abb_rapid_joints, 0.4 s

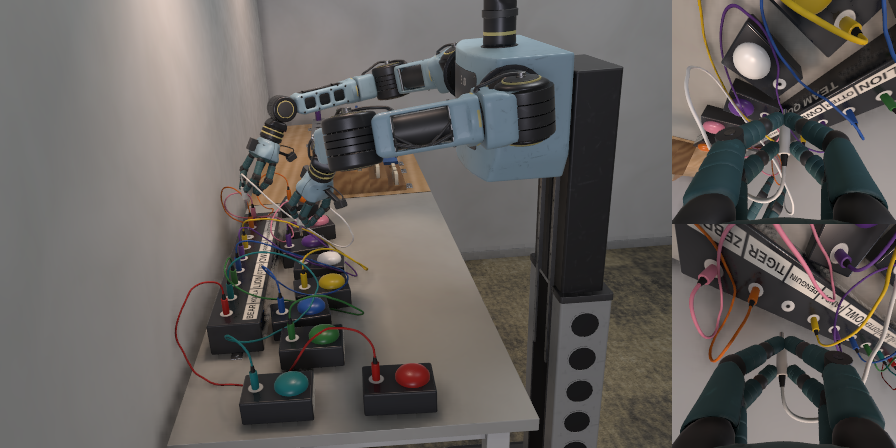R joints 68 60 -74 83 84 -55 -102, 614 -321 201, 44 25 -86, -52 85 -2, 0, tips 19 -6 130, 19 7 131, -19 10 132, -19 -15 132. L joints 85 3 -104 89 60 -55 -37, 468 -147 176, 36 -35 -87, 71 71 1, 0, tips 19 6 130, 19 -7 130, -19 -12 131, -19 14 131. Torso joints 841. Base. Camera 355 1197 705, 3 -92 -38, -100 0 -8
T_ROB_R: MoveAbsJ [67.6,60.0,-74.1,82.7,84.0,-54.7,-101.8], vmax, fine, tool0;
T_ROB_R: g_MoveTo 0.0;
T_ROB_R: Set_thumb [18.6,-5.9,130.4];
T_ROB_R: Set_index [18.6,7.2,130.5];
T_ROB_R: Set_middle [-18.6,10.3,131.6];
T_ROB_R: Set_ring [-18.6,-15.3,131.9];
T_ROB_L: MoveAbsJ [85.0,2.9,-104.4,88.9,60.4,-55.2,-37.2], vmax, fine, tool0;
T_ROB_L: g_MoveTo 0.0;
T_ROB_L: Set_thumb [18.6,6.0,130.3];
T_ROB_L: Set_index [18.6,-7.0,130.4];
T_ROB_L: Set_middle [-18.6,-12.3,131.1];
T_ROB_L: Set_ring [-18.6,13.9,131.1];
Set_torso [840.7];
Set_base [0.0,0.0,0.0];

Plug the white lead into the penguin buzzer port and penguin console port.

T_ROB_R: MoveAbsJ [61.3,56.8,-75.4,78.9,82.5,-45.9,-102.1], vmax, fine, tool0;
T_ROB_R: Set_thumb [18.6,-4.3,129.7];
T_ROB_R: Set_index [18.6,3.4,129.2];
T_ROB_R: Set_middle [-18.6,2.6,128.3];
T_ROB_R: Set_ring [-18.6,-7.2,128.7];
T_ROB_L: MoveAbsJ [78.0,-1.1,-109.4,81.5,52.1,-48.4,-33.1], vmax, fine, tool0;
T_ROB_L: Set_thumb [18.6,4.7,129.9];
T_ROB_L: Set_index [18.6,-4.2,128.6];
T_ROB_L: Set_middle [-18.6,-7.1,129.4];
T_ROB_L: Set_ring [-18.6,8.8,129.5];
Set_base [0.0,-0.2,0.0];
